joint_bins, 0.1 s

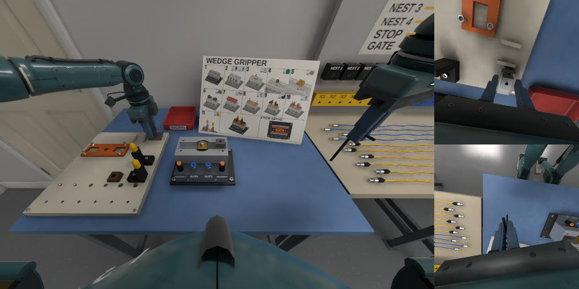R joints 117 67 -81 120 -64 111 -141, 332 -274 1069, 3 1 -100, -36 93 0, 4. L joints 110 36 -120 76 111 -77 -56, 554 252 903, 0 0 -100, 100 2 0, 35. Torso joints 312. Base. Head 0 43. Camera 112 0 1246, 73 0 -68, 0 -100 0

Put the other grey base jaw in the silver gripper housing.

128 128 128 128 128 128 128 0 128 128 128 128 128 128 128 0 128 128 128 128 128 128
